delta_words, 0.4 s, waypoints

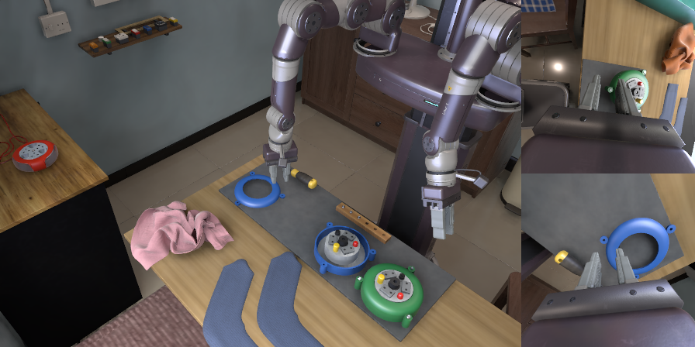R 58 891 979, 1 100 0, -97 1 -23, 29. L 451 808 688, 11 85 -51, -75 -26 -60, 29. Base. Camera 976, 0 67 75, 100 0 0

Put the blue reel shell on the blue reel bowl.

R left 88 down 40 away 113 cw 2 L away 1 B500500500
